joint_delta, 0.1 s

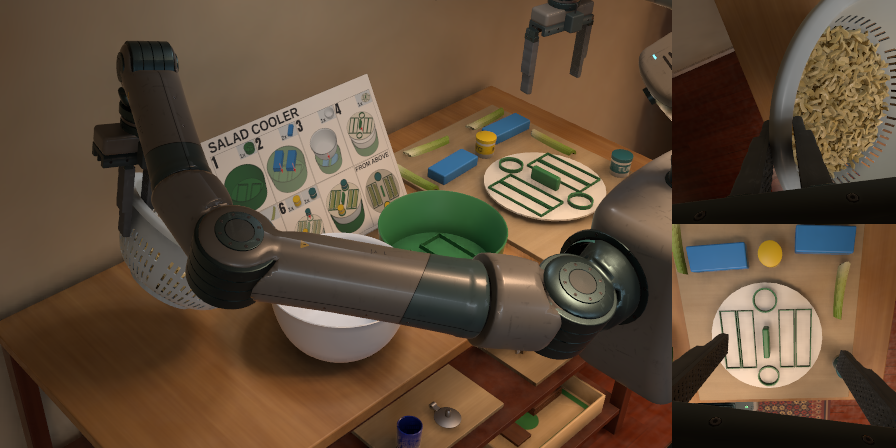R joints 112 61 -99 91 -80 99 -140, 619 -459 249, 0 0 -100, -17 -99 0, 128. L joints 112 54 -92 76 87 -108 8, 675 516 311, 4 18 -98, -20 -96 -18, 21. Torso joints 671. Base. Camera -384 1095 1172, 59 -55 -59, -68 -74 2

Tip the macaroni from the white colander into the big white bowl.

R498502500502499497500500 L544468459551502512481480 T503
